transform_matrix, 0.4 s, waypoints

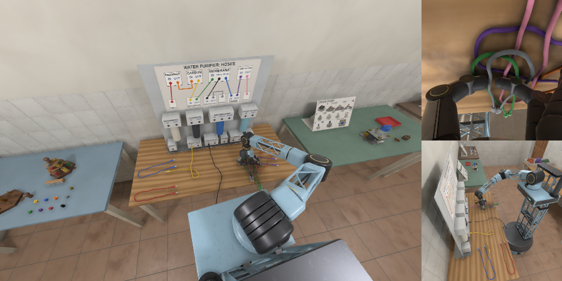R 539 -288 808, -28 -1 -96, -20 -98 7, 11, tips 0 -18 158, 30 126 156, 0 16 160, -30 122 159. Base. Head -16 50. Camera 14 182 1892, 62 -18 -77, -28 -96 0
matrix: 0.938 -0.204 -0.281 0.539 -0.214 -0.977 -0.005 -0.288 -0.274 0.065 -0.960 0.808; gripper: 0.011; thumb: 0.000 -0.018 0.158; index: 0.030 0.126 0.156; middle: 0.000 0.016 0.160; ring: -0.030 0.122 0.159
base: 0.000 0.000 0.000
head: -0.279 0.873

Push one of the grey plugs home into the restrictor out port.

matrix: 0.937 -0.204 -0.283 0.539 -0.214 -0.977 -0.005 -0.288 -0.275 0.065 -0.959 0.807; gripper: 0.000; thumb: 0.000 -0.012 0.158; index: 0.030 0.125 0.157; middle: 0.000 0.008 0.160; ring: -0.030 0.125 0.157
